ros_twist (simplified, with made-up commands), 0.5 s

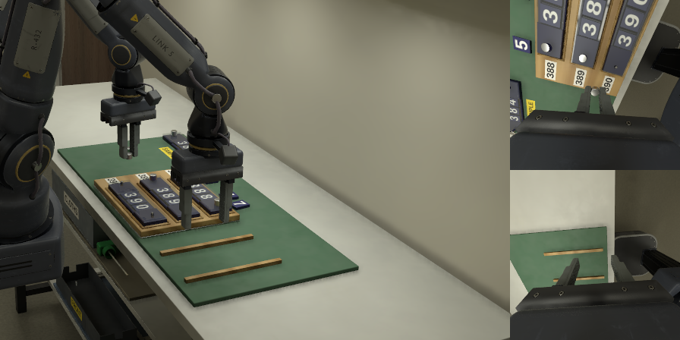R 350 -338 140, 0 0 -100, -100 -1 0, 60. L 386 124 93, 0 0 -100, -98 -18 0, 15. Base. Camera -213 -1474 726, 46 81 -36, 88 -48 6

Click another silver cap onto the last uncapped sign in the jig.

right_twist: {linear: {x: 0.000, y: -0.001, z: 0.000}, angular: {x: 0.00, y: 0.00, z: 0.00}}
right_gripper: {position: 0.060}
left_twist: {linear: {x: -0.058, y: -0.085, z: -0.015}, angular: {x: 0.01, y: 0.00, z: 0.00}}
left_gripper: {position: 0.000}
cmd_vel: {linear: {x: 0.000, y: 0.000}, angular: {z: 0.000}}
